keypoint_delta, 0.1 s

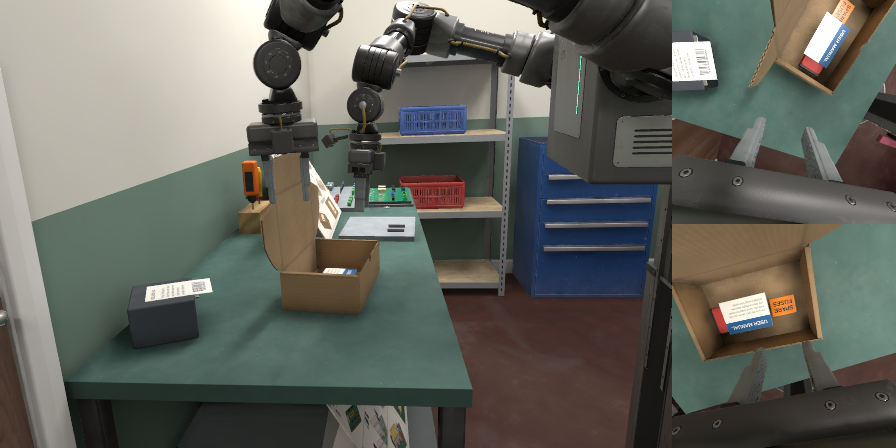R 48 216 1026, -7 100 -1, 23 2 97, 45. L -85 147 797, 3 100 8, 100 -3 5, 45. Base. Camera 396, -1 24 97, 100 4 0

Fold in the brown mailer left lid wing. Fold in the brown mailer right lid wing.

R502495509509500495488501498 L496499504502500497501501503 B500500500
